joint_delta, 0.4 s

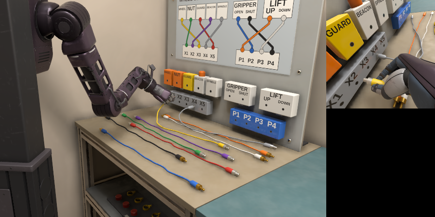R joints 19 10 14 89 -36 -78 131, 522 -432 84, 74 -32 -59, -54 -80 -24, 2, tips 14 30 104, 13 50 105, 5 38 53, -8 36 47, -18 35 43. Torso joints 760. Base. Camera -761 -495 408, 96 7 -28, 8 -100 1

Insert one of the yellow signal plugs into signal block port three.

R633445681348394495458498t503527486i506472485m500500500r500500500l500499500 B500500500
